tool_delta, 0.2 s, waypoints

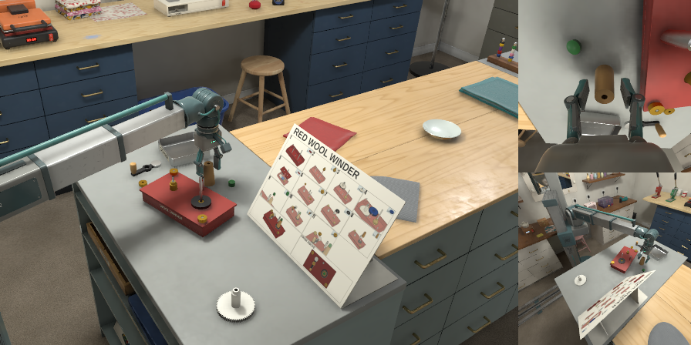R -124 931 1396, 0 100 0, -75 0 -66, 53. Base. Camera 986, 2 56 83, 100 -4 0

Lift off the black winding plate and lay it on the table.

R515513460500500500517 B500500500
